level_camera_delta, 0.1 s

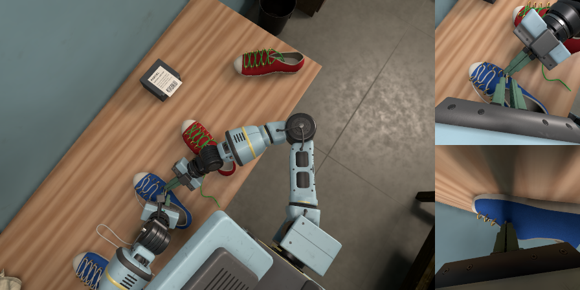R -168 1101 52, -76 47 -44, 62 36 -69, 1. L -173 1051 12, -2 83 55, 93 21 -29, 11. Base. Camera 1175, 1 98 19, 100 -1 0

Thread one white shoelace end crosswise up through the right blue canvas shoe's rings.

R500500500500500500499 L500505500508500500497 B500500500
